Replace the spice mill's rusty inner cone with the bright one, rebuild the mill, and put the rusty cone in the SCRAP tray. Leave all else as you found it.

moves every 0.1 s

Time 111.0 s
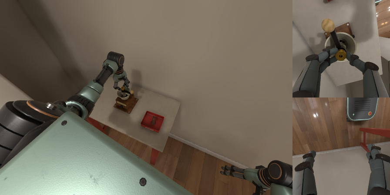C553 R608670257500600500415500553126t500425646i512574647m488574647e576626185 L460663389500600500418500443017t500518644i512484646m488484646e431610316 E532554

L501498500500556500500
L501498499500555500500
L501498499500555500500
L501498499500555500500
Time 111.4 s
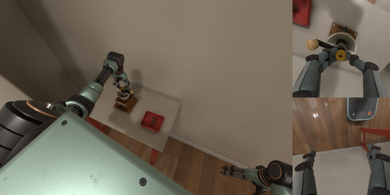C553 R608670257500600500415500553126t500425646i512574647m488574647e576626185 L460663389500600500401500512017t500518644i512484646m488484646e431610316 E532554

L501498499500555499500
L501498499500556499500
L501498498501556500500
L501498498501555500500
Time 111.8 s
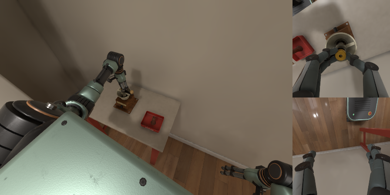C553 R608670257500600500415500553126t500425646i512574647m488574647e576626185 L460663390500600500441501581017t500518644i512484646m488484646e431610315 E532554

L501498498500554500500
L500498498500549500500
L500498498500540500500
L500498498500523500500
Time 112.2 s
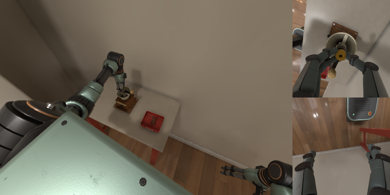C553 R608670257500600500415500553126t500425646i512574647m488574647e576625185 L460663389500600500518500598017t500518644i512484646m488484646e431610315 E532554

L500498498501508500500
hold
hold
L500498498500499500500t500480492i500516494m500515495
